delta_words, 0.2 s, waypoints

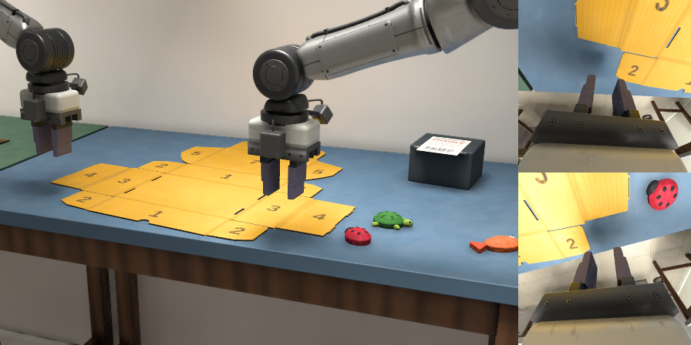R 38 325 969, 0 100 0, 88 0 -47, 30. L -370 322 1184, 0 100 0, 89 0 -46, 30. Base. Camera 413, 0 30 95, 100 0 0

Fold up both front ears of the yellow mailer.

R right 0 tipaway 0 L left 4 down 3 near 1 tipaway 0 B500500500
